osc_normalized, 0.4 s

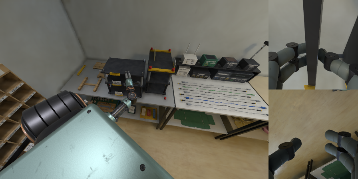R 227 -302 883, 9 -15 -98, 21 97 -12, 36, tips 0 -27 145, 12 26 147, -12 26 147. L 532 481 1106, 62 77 11, 7 9 -99, 5, tips 0 13 143, 12 -10 143, -12 -10 144. Base. Head 40 50. Camera 110 50 1613, 49 41 -77, 64 -77 0

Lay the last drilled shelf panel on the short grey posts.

[0.000, 0.000, 0.000, 0.000, 0.000, 0.000, 0.42, 0.000, 0.000, 0.000, 0.000, 0.000, 0.000, 0.000, 0.000, 0.000, -0.002, 0.003, -0.009, -0.010, 0.007, 0.000, 1.00, 0.000, 0.120, 0.065, 0.000, -0.125, 0.102, 0.000, -0.137, 0.107, 0.000, 0.000, 0.000, 0.000, 0.000]
